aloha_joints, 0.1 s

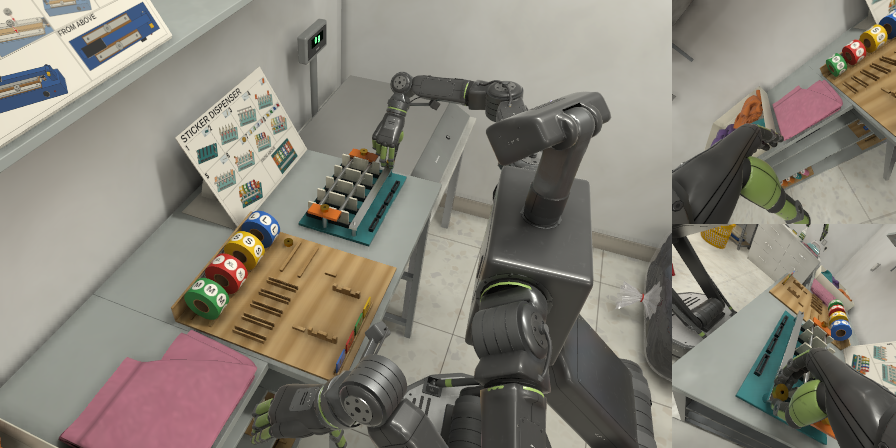R joints 91 80 -99 68 131 -86 -98, 394 -502 846, 0 0 -100, 14 99 1, 17, tips 16 31 124, 25 63 126, 6 64 125, -10 40 63, -21 40 56. L joints 140 107 -99 125 -91 95 -161, 310 438 1020, -1 0 -100, -100 0 1, 96, tips 15 12 123, 21 -106 124, 4 -106 125, -13 -107 122, -28 -104 102. Torso joints 326. Base. Camera 147 783 1792, 23 -70 -68, -95 -31 0
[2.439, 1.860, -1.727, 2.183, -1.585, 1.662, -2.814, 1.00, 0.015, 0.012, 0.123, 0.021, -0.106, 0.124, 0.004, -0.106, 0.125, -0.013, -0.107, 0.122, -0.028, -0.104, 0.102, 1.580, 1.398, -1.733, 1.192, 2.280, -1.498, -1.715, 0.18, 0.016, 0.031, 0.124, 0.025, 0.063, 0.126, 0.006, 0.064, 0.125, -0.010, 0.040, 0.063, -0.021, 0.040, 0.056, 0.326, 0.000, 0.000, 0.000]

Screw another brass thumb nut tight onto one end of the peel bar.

[2.439, 1.860, -1.727, 2.183, -1.585, 1.662, -2.814, 1.00, 0.015, 0.012, 0.123, 0.021, -0.106, 0.124, 0.004, -0.106, 0.125, -0.013, -0.107, 0.122, -0.028, -0.104, 0.102, 1.576, 1.455, -1.722, 1.265, 2.275, -1.399, -1.582, 0.02, 0.016, 0.040, 0.122, 0.023, 0.056, 0.124, 0.006, 0.061, 0.124, -0.010, 0.040, 0.060, -0.020, 0.040, 0.055, 0.326, 0.000, 0.000, 0.000]
